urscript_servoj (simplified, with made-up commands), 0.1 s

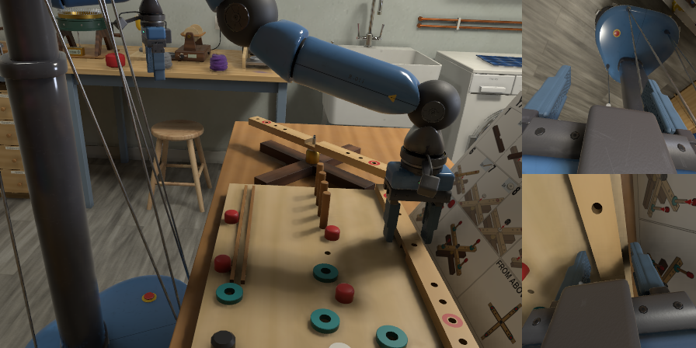R joints 43 26 51 0 -76 -108, 441 -552 42, 0 0 -100, 91 -42 0, 54. L joints -7 -46 141 0 -96 7, 165 205 176, 0 0 -100, 0 -100 0, 94. Torso joints 840. Base. Camera -48 -1035 438, 36 83 -42, 92 -39 3
right: servoj([0.7497, 0.4548, 0.8822, -0.0021, -1.3341, -1.8858])
right: rq_move(109)
left: servoj([-0.1241, -0.7986, 2.4670, -0.0001, -1.6686, 0.1242])
left: rq_move(0)
set_torso([0.840])
set_base([0.000, 0.000, 0.0000])

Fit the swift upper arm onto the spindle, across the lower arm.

right: servoj([0.7494, 0.4557, 0.8800, -0.0022, -1.3331, -1.8854])
right: rq_move(218)
set_base([0.000, 0.000, 0.0002])
